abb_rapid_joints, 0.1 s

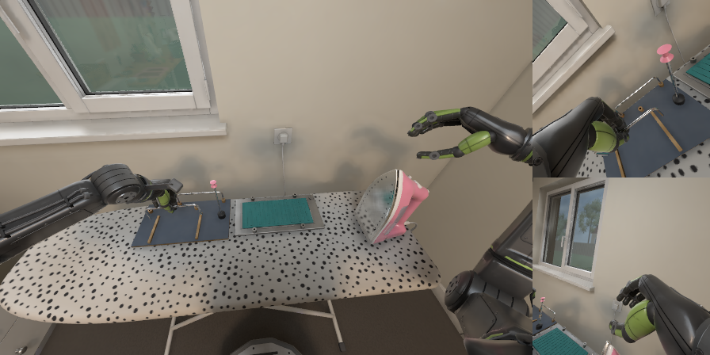R joints 28 38 41 107 91 -94 1, 426 -372 1202, 36 67 -65, 79 15 60, 36, tips 15 22 124, 21 72 125, 4 73 125, -12 73 122, -27 75 109. L joints 67 59 -73 113 51 -71 54, 501 243 960, -4 2 -100, -100 4 4, 0, tips 15 -41 125, 21 -51 126, 4 -53 124, -12 -53 121, -27 -49 109. Torso joints 458. Base. Head -6 43. Camera 105 -8 1432, 73 -7 -68, -10 -100 0
T_ROB_R: MoveAbsJ [28.2,37.9,40.8,107.3,91.0,-94.0,1.3], vmax, fine, tool0;
T_ROB_R: g_MoveTo 35.8;
T_ROB_R: Set_thumb [14.9,21.6,124.3];
T_ROB_R: Set_index [21.0,72.1,125.2];
T_ROB_R: Set_middle [4.0,72.7,125.5];
T_ROB_R: Set_ring [-12.4,73.0,121.8];
T_ROB_R: Set_little [-27.5,74.9,109.4];
T_ROB_L: MoveAbsJ [67.2,58.6,-72.5,113.1,50.7,-71.3,53.7], vmax, fine, tool0;
T_ROB_L: g_MoveTo 0.0;
T_ROB_L: Set_thumb [15.0,-41.0,124.5];
T_ROB_L: Set_index [20.9,-51.0,125.7];
T_ROB_L: Set_middle [3.8,-52.9,124.0];
T_ROB_L: Set_ring [-12.3,-53.2,121.2];
T_ROB_L: Set_little [-27.3,-48.8,109.5];
Set_torso [458.0];
Set_base [0.0,0.0,0.0];
Set_head [-5.6,43.0];

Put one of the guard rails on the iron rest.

T_ROB_R: MoveAbsJ [28.2,37.9,40.7,107.2,91.0,-94.0,1.2], vmax, fine, tool0;
T_ROB_R: g_MoveTo 36.2;
T_ROB_R: Set_thumb [14.6,21.3,124.9];
T_ROB_R: Set_index [21.0,72.3,125.3];
T_ROB_R: Set_middle [4.0,72.8,125.5];
T_ROB_R: Set_ring [-12.5,73.6,121.8];
T_ROB_R: Set_little [-27.4,74.8,109.4];
T_ROB_L: MoveAbsJ [67.0,55.9,-73.1,119.3,49.6,-77.5,58.7], vmax, fine, tool0;
T_ROB_L: g_MoveTo 0.4;
T_ROB_L: Set_thumb [16.0,-49.2,122.1];
T_ROB_L: Set_index [20.2,-44.3,123.2];
T_ROB_L: Set_middle [3.8,-53.4,124.9];
T_ROB_L: Set_ring [-11.8,-51.5,120.7];
T_ROB_L: Set_little [-27.2,-48.7,109.5];
Set_head [-5.8,43.0];
